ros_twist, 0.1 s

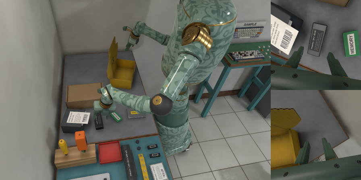R 406 -247 135, 40 -10 -91, 0 -99 10, 32. L 453 375 78, 25 3 -97, -90 -36 -25, 63. Base. Camera 229 1007 990, 5 -69 -72, -99 -13 6

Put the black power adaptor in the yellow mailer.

right_twist: {linear: {x: 0.000, y: 0.000, z: 0.000}, angular: {x: 0.00, y: 0.00, z: 0.00}}
right_gripper: {position: 0.032}
left_twist: {linear: {x: 0.023, y: 0.003, z: -0.104}, angular: {x: 0.00, y: 0.00, z: 0.04}}
left_gripper: {position: 0.063}
cmd_vel: {linear: {x: 0.000, y: 0.000}, angular: {z: 0.00}}
